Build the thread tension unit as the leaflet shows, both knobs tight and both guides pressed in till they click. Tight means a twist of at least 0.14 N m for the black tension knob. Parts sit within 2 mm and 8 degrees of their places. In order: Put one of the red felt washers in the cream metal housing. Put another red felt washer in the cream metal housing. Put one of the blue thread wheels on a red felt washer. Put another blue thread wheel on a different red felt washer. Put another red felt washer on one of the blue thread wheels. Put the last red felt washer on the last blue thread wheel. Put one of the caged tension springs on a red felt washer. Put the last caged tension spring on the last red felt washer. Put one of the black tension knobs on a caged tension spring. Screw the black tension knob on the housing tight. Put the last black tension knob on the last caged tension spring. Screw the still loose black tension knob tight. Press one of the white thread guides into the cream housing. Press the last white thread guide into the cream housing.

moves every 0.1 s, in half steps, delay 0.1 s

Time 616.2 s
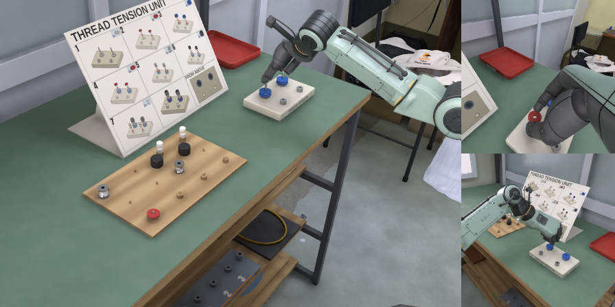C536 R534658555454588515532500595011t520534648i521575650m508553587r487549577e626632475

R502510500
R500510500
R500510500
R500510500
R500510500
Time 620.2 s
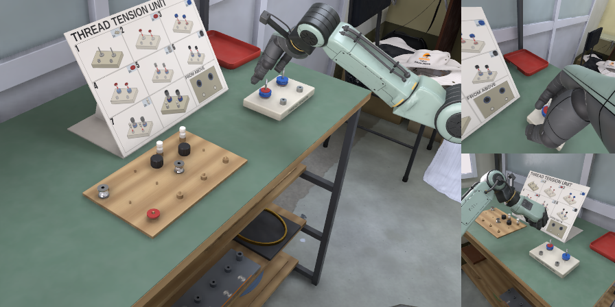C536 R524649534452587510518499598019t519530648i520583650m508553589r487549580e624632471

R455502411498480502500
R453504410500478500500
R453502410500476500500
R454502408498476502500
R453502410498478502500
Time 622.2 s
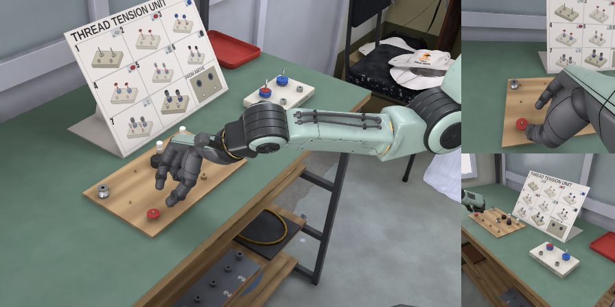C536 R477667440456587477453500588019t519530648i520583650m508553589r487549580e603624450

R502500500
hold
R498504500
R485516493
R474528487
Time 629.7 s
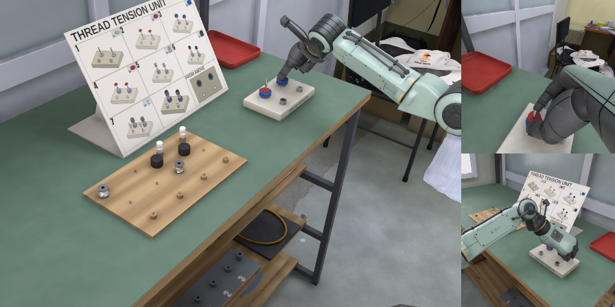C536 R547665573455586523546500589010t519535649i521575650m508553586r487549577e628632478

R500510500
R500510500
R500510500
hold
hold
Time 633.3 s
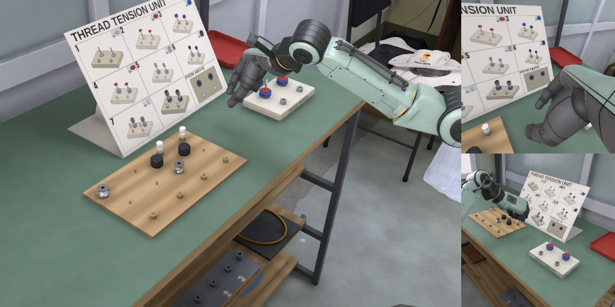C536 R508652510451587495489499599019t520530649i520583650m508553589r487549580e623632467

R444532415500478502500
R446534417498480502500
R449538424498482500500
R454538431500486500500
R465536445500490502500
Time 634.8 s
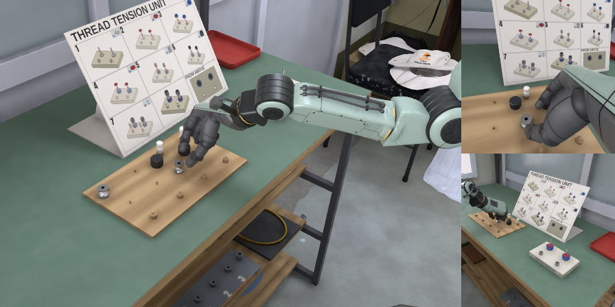C536 R485670476454587483464500593019t520530649i520583650m508553589r487549580e612629461

R485532493
R494520497
hold
hold
Rt500504499i500497500
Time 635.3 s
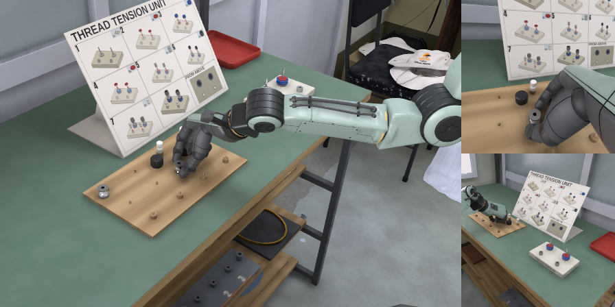C536 R482675475454587483464500593019t520530649i520583650m508553589r487549580e609627461

R500498500t500506499i500496500
Rt500505500i501496500
Rt500503500i501496500
Rt499503500i500496500
Rt500504500i500496500
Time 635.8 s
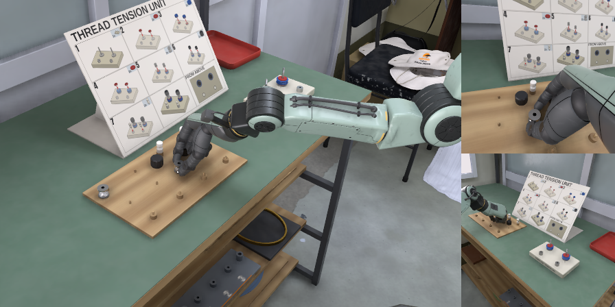C536 R482675475454587483464500593011t520535649i521578650m508553589r487549580e609627461

Ri500496500
Rt500504500i500496500
Rt500501500i500499500
Rt501504499i501496499m500500498r500500498
Ri501495498m500500496r500500496
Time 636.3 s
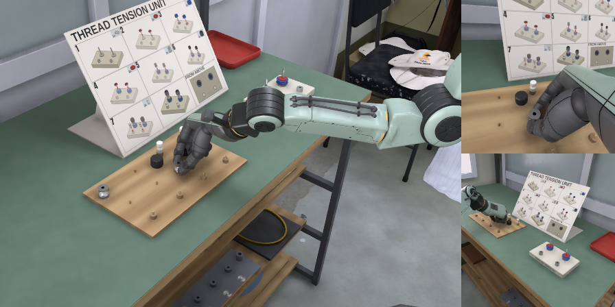C536 R482675475454587483464500593007t519538649i521575650m508553589r487549580e609627461

R500498500t500507498i501493498
R500486500m500500496r500500496
R502472502500502500500m500500496r500500497
R511460516500504500500r500500497
R524456535500506500500m500500496r500501497
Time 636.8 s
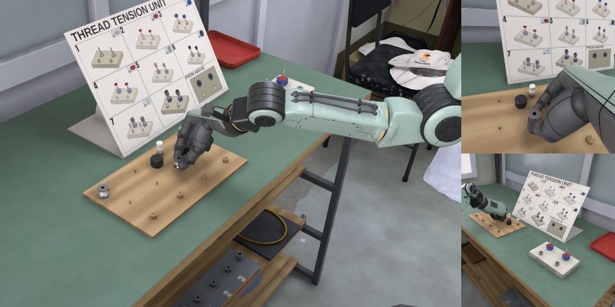C536 R483671476454587483465500594005t519539648i521574650m508553583r487549574e609627461

R539464556500512500500t501507498i501493498m500500496r500501497
R550474574500516500500r500501497
R553480581500518500500i501492498m500500497r500501497
R555486581500522500500t501507498m500501497
R555488581500524500500r500501498
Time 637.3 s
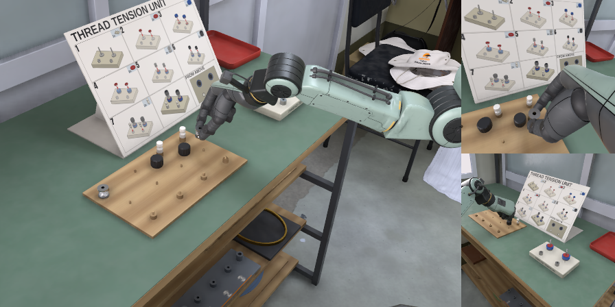C536 R495662494452587489478500598005t519539648i521573650m509553578r487550569e616630464

R555490581500524498500
R555488581500526498500
R554488583500526500500
R554486583502526500500
R555488581502526498500
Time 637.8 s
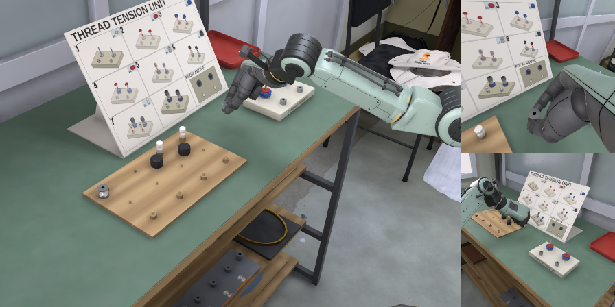C536 R510659517450587500502501600005t520539648i521573650m509554576r487551568e622632468

R555488581500526498500
R555488581500524500500
R555488581502522500500
R553488581502520498500
R548490574500518498500
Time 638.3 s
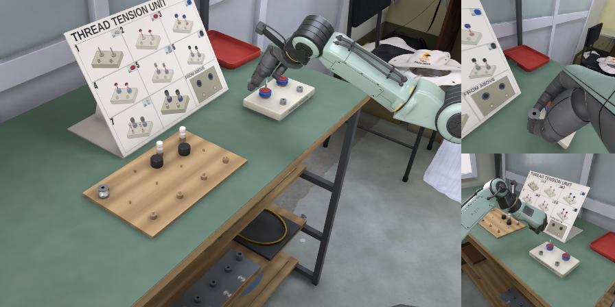C536 R525655540452587511524500597005t520539648i521573650m509554576r487551568e625632471

R541494564500514500500
R530502548502508500500
R521508532502504498500
R512508514
hold
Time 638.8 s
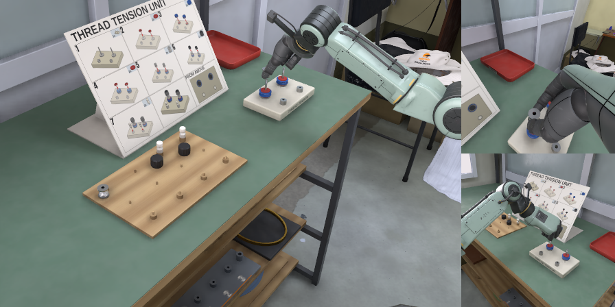C536 R534655554453587515532500595005t520539648i521573650m509554576r487551568e626632475

R500500500
hold
hold
R502502498
R504504499
R502508498
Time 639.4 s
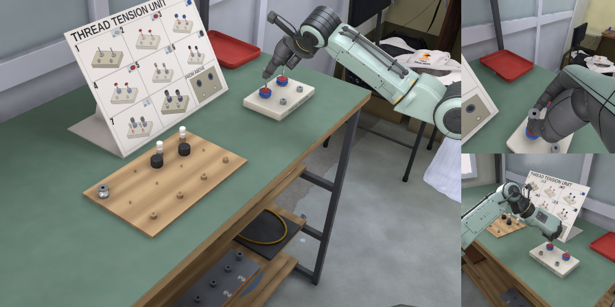C536 R534656554454587516532500595005t520539648i521573650m509554576r487551568e626632474

R500510500
R500510500
R500510500
R500510500
R500508500
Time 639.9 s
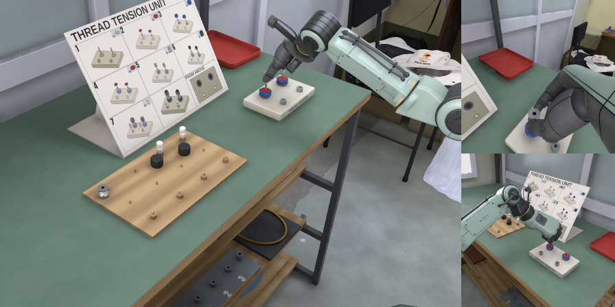C536 R534658554454587516532500595005t520539648i521573650m509554576r487551568e627632474

R500508500
R500510500
R500512500
R500510500
R500510500
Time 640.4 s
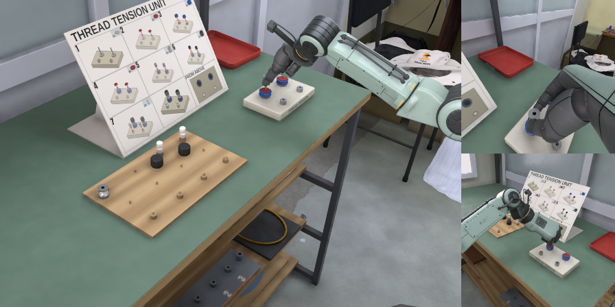C536 R534661554454587516532500595005t520539648i521573650m509554576r487551568e628633474

R500510500
R500510500
R502510500
R500510500
R500510500
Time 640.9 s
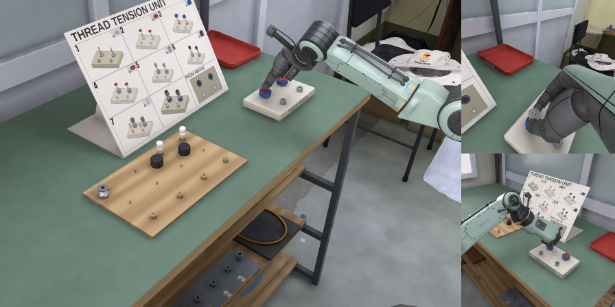C536 R534664554454587516532500595005t520539648i521573650m509554576r487551568e628633473

hold
hold
hold
Rt501506499i501494499r500501500
Rt500502500i500498500
Rt500499500i500501500r500499500
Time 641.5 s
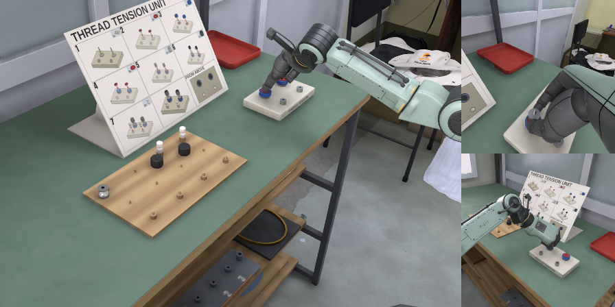C536 R534665554454587516532500595006t520539648i521573650m509554576r487551568e628633473

Rr500499500
hold
Rt500499500i500501500
Rt500497500i499503500
Rt500493500i499507500m500500502r500499503
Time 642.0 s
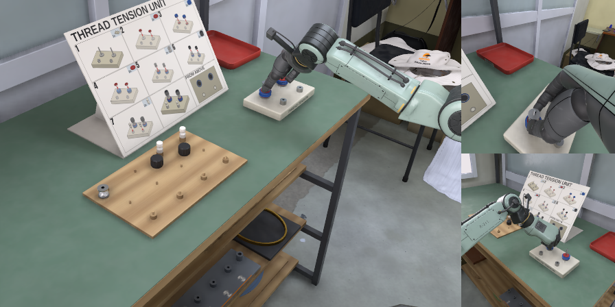C536 R534665554454587516532500595008t519537648i521575650m509554576r487551568e628633473

Rm500501505r500499506
Rm499500506r500497508
Rm500496507r500499507
Rm499498507r500499506
Rm500500506
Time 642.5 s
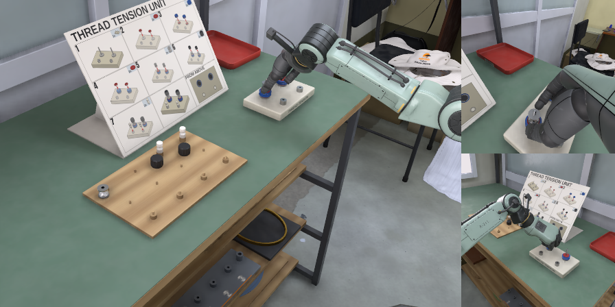C536 R534665554454587516532500595018t519531648i520582650m508553582r487548576e628633473

Rm500502504
Rm500500503
Rm500500502
R500496500
R500480498
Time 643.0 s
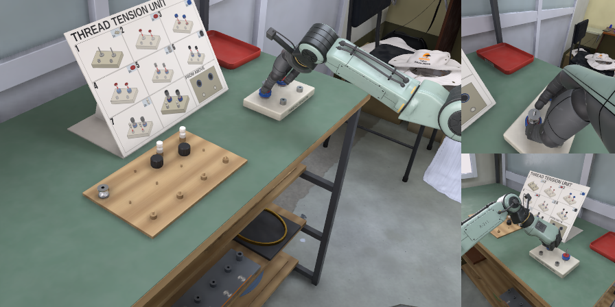C536 R534665554454587516532500595018t519530648i520582650m508552589r487548579e628633473

R497462495
R482450478500496500500r500500501
R463446459500490500500
R444458439500486500500
R434474425498484500500
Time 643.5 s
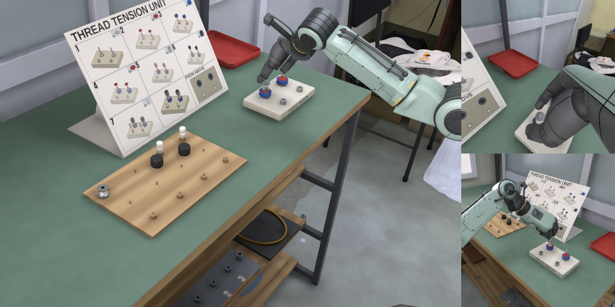C536 R529653548453587514528499596018t519530648i520582650m508552590r487548580e625632474

R429484420498482500500
R429488420500480502500
R429494418500478502500
R429494420498476500500
R429494420498474500500
